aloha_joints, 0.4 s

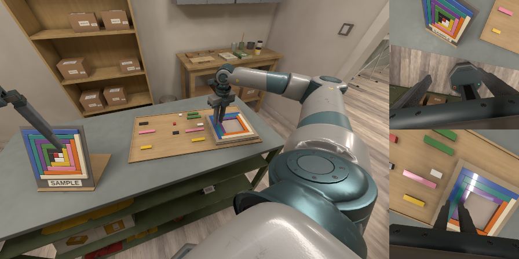R joints 66 79 -68 107 -95 90 39, 493 -531 931, 0 0 -100, -20 -98 0, 22. L joints 115 33 -87 112 -64 98 -99, 494 123 1183, 0 0 -100, 0 -100 0, 128. Torso joints 711. Base. Head -40 44. Camera 118 -54 1440, 55 -46 -69, -64 -77 0
[2.003, 0.584, -1.510, 1.960, -1.121, 1.702, -1.723, 1.00, 1.151, 1.387, -1.179, 1.876, -1.651, 1.567, 0.681, 0.18, 0.711, 0.000, 0.000, 0.000, -0.692, 0.765]

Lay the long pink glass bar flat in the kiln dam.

[2.003, 0.584, -1.510, 1.960, -1.121, 1.702, -1.723, 1.00, 1.170, 1.300, -1.173, 1.864, -1.668, 1.608, 0.382, 0.18, 0.711, 0.000, 0.000, 0.000, -0.692, 0.765]
